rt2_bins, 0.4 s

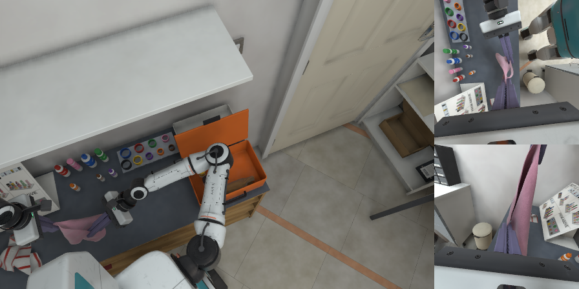R 385 32 201, 8 90 -43, 100 -9 -1, 2. L 420 74 357, 0 0 -100, -97 23 0, 2. Base. Camera -14 -242 1281, 31 -26 -91, -65 -76 -1

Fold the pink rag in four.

0 124 97 135 96 131 123 249 125 124 123 128 128 126 249 128 128 128
